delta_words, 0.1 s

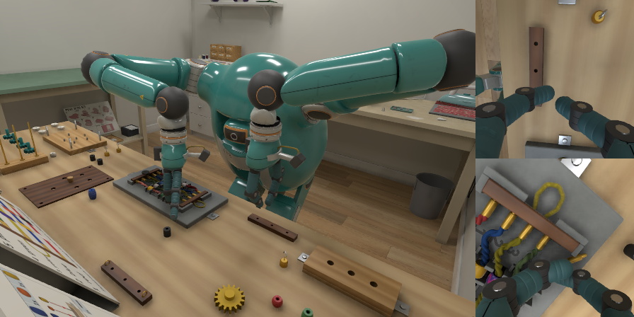R -135 401 622, 1 99 -11, 5 -11 -99, 29, tips 0 7 135, 12 104 128, -12 4 142. L 67 341 540, 4 100 6, -61 7 -79, 48, tips 0 9 145, 12 -9 146, -12 -103 128. Base. Camera 434, 2 42 91, 100 -4 0

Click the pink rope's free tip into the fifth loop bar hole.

R left 1 up 9 near 1 tipaway 0 close 15t500508494i500500500m500490496 L right 0 open 1t500500500i500500500m500500500 B500500500
